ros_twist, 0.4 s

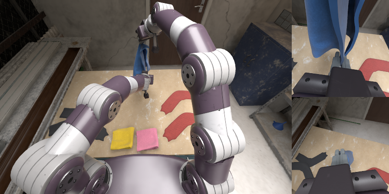R 633 22 1275, 61 35 -71, 50 -87 0, 3. L 596 -1 1057, 80 -7 -60, -9 -100 1, 7. Base. Head 0 52. Camera 18 0 1596, 62 0 -79, 0 -100 0

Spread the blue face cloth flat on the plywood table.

right_twist: {linear: {x: 0.000, y: 0.000, z: 0.000}, angular: {x: 0.00, y: 0.00, z: 0.00}}
right_gripper: {position: 0.000}
left_twist: {linear: {x: 0.000, y: 0.000, z: 0.000}, angular: {x: 0.00, y: 0.00, z: 0.00}}
left_gripper: {position: 0.000}
cmd_vel: {linear: {x: 0.000, y: 0.000}, angular: {z: 0.000}}
head: {pan: 0.00, tilt: 0.00}
